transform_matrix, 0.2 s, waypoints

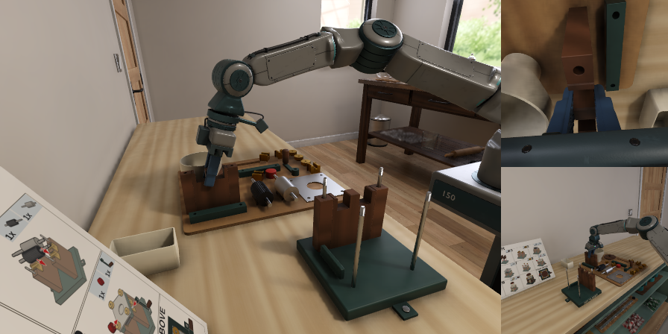R 763 -190 86, 33 -1 -94, 2 100 0, 20. Base. Camera 824 374 342, -25 -89 -39, -95 30 -6
matrix: -0.945 0.020 0.327 0.763 0.018 1.000 -0.008 -0.190 -0.327 -0.002 -0.945 0.086; gripper: 0.020
base: 0.000 0.000 0.000

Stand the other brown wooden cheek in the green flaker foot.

matrix: -0.945 0.020 0.327 0.762 0.018 1.000 -0.009 -0.189 -0.327 -0.003 -0.945 0.097; gripper: 0.010
